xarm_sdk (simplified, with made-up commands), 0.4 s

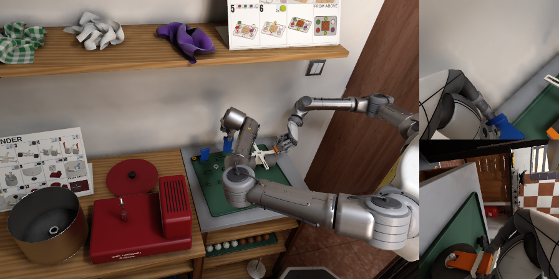R 574 -195 926, 39 63 -67, -83 56 4, 18, tips 15 27 134, 16 73 135, 7 49 68, -11 47 60. L 752 -26 991, 0 -2 -100, -73 68 -2, 0, tips 17 -39 134, 19 -62 136, 7 -48 68, -11 -45 61. Base. Camera 176 842 1915, 46 -58 -67, -74 -67 7
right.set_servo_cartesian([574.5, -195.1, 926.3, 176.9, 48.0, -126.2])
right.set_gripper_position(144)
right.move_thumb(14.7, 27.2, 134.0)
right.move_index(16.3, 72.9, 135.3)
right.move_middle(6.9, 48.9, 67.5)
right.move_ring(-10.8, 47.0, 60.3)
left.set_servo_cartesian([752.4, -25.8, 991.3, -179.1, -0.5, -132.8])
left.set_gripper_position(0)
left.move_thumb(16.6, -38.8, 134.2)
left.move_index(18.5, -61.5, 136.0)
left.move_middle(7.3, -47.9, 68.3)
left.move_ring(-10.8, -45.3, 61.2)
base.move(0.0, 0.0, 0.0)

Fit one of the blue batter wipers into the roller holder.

right.set_servo_cartesian([574.5, -195.3, 926.3, 176.9, 48.0, -126.2])
right.set_gripper_position(16)
right.move_thumb(21.7, 56.2, 124.9)
right.move_index(20.8, 45.4, 125.3)
right.move_middle(6.9, 48.1, 68.1)
right.move_ring(-10.8, 47.1, 60.3)
left.set_servo_cartesian([700.0, -39.4, 1050.1, -177.5, -1.8, -156.7])
left.move_thumb(18.3, -53.5, 128.8)
left.move_index(20.0, -46.9, 130.3)
left.move_middle(7.2, -48.7, 67.9)
left.move_ring(-10.7, -45.1, 61.3)
